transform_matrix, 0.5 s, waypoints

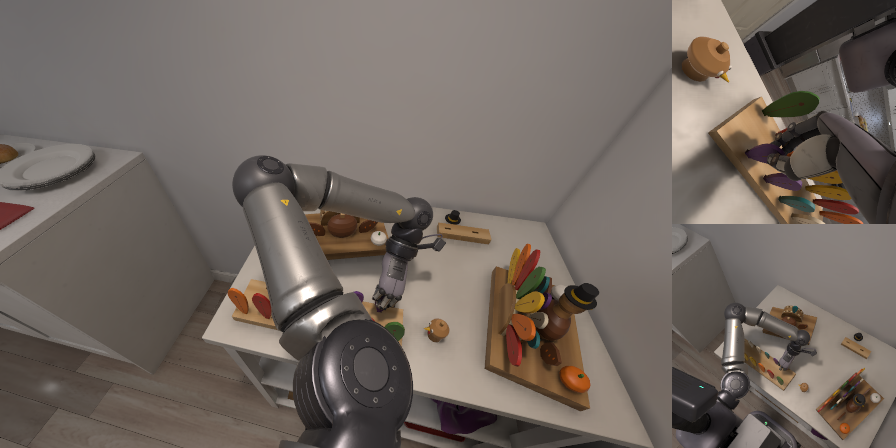R 28 -390 927, 26 0 -97, -1 100 0, 1, tips 13 32 104, 20 47 105, 5 45 105, -9 34 53. Base. Head -78 45. Camera 67 -82 1455, 15 -69 -71, -98 -21 0
matrix: -0.965 -0.012 0.262 0.028 -0.012 1.000 0.001 -0.390 -0.262 -0.002 -0.965 0.927; gripper: 0.001; thumb: 0.013 0.032 0.104; index: 0.020 0.047 0.105; middle: 0.005 0.045 0.105; ring: -0.009 0.034 0.053
base: 0.000 0.000 0.000
head: -1.357 0.785

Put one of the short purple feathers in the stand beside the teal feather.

matrix: -0.965 -0.013 0.260 0.028 -0.014 1.000 -0.002 -0.391 -0.260 -0.005 -0.966 0.948; gripper: 0.000; thumb: 0.015 0.046 0.098; index: 0.018 0.039 0.102; middle: 0.005 0.038 0.102; ring: -0.009 0.034 0.050
